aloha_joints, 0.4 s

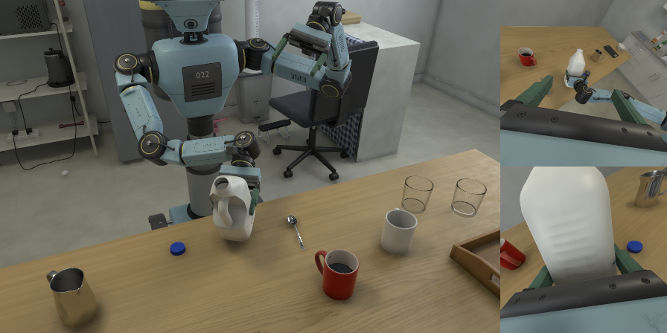R joints 56 0 -61 73 -19 -97 -100, 625 -72 112, 77 -49 -40, -55 -84 -2, 91. L joints 70 41 -17 110 -89 89 17, 457 178 424, 48 -74 -48, -74 -63 22, 110. Torso joints 172. Camera 1426 -319 784, -79 29 -54, 36 93 -2
[1.228, 0.721, -0.300, 1.924, -1.550, 1.554, 0.304, 1.00, 0.975, -0.003, -1.072, 1.274, -0.335, -1.691, -1.738, 0.83, 0.172]

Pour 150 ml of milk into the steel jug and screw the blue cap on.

[1.227, 0.723, -0.298, 1.930, -1.549, 1.554, 0.307, 1.00, 0.933, -0.008, -1.216, 1.275, -0.535, -1.715, -1.621, 0.75, 0.172]
